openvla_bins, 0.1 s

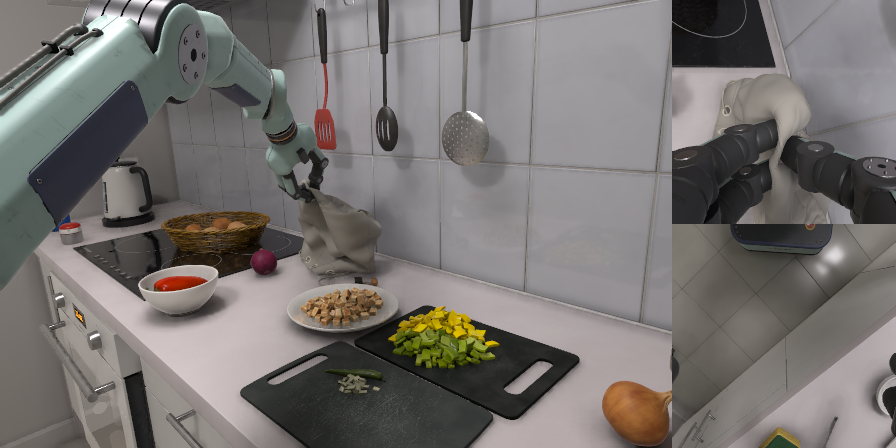R 164 142 14, 6 97 25, 6 -25 97, 152, tips 0 -92 177, 15 90 178, -15 90 178. L -56 -81 1061, 25 52 82, 69 -69 22, 0, tips 0 8 177, 15 -7 179, -15 -7 178. Camera 389, -6 -97 -25

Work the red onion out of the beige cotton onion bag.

128 128 128 128 128 128 255 128 128 128 128 128 128 128 128 128 119 136 123 124 127 130 0 128 128 128 128 128 128 128 128 128
